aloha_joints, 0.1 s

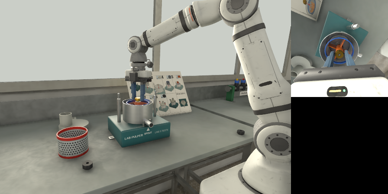R joints -30 16 95 0 69 -89, 495 252 171, 0 -1 -100, -87 -49 1, 34. Torso joints 407. Camera -162 568 332, 86 -46 -21, -47 -88 2
[-0.527, 0.275, 1.662, -0.005, 1.212, -1.554, 0.31, 0.407]

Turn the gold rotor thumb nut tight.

[-0.527, 0.276, 1.661, -0.004, 1.212, -1.553, 0.18, 0.407]
